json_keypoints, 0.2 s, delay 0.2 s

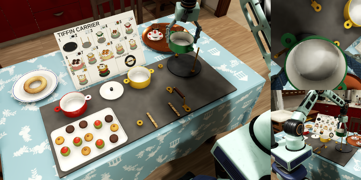R 606 -80 205, 1 0 -100, 49 87 1, 119. Base. Camera -50 495 829, 58 -28 -76, -46 -89 -2
{"arm": {"points": [604.9, -80.6, 325.2, 571.3, -140.5, 204.7, 640.0, -19.5, 205.7]}, "base": [0.0, 0.0, 0.000]}

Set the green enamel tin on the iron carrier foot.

{"arm": {"points": [604.9, -127.1, 324.1, 575.4, -183.2, 204.1, 637.0, -72.2, 204.2]}}
